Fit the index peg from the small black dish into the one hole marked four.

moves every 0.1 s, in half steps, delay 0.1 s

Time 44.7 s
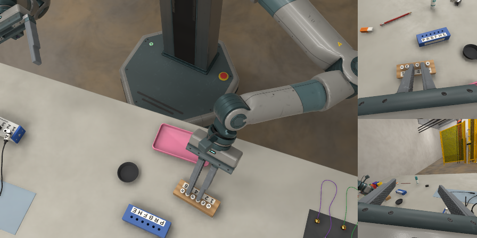C565 R395719384529507404411539476128e367782498 L508766319468578447415500552020e608725386

L500478504
L502456508498500500532
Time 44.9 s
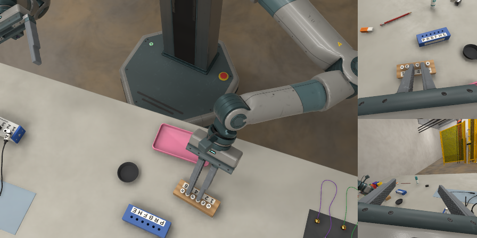C565 R395719384529507404411539476128e367782498 L508766319468578447415500552020e608724386

L509430520
L518410531500500500540
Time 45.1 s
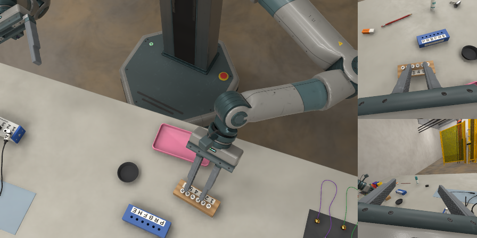C565 R395719384529507404411539476128e367782498 L508763319467578447415500552049e608724386

L527402547500500500532
L533402556500500500515
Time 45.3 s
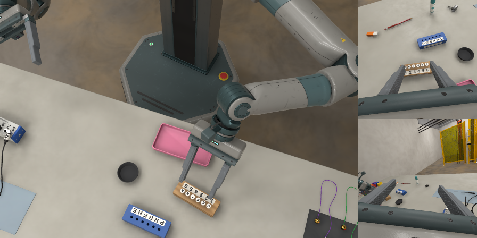C565 R395719384529507404411539476128e367782498 L509755322467578447415500552084e609721386

L533418558
L531436552
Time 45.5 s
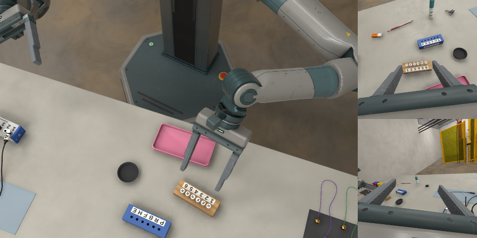C565 R395719384529507405411539476128e367782498 L512748326467578446414500552090e611717388

L520460535
hold
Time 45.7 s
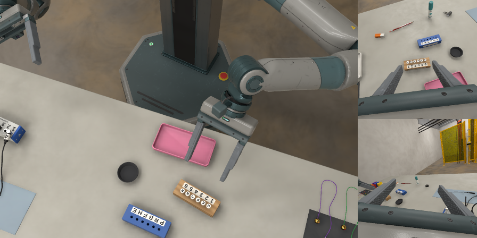C565 R395719384529507404411539476128e367782498 L515743330467578446415500552090e614714390

L502492508
hold
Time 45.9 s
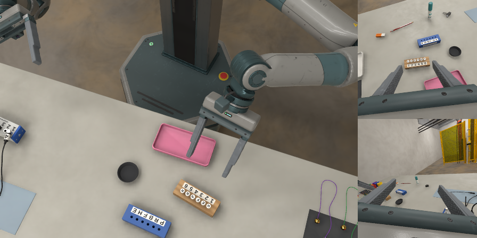C565 R395719384529507404411539476128e367782498 L516741331467578447415500552090e616712391

hold
hold
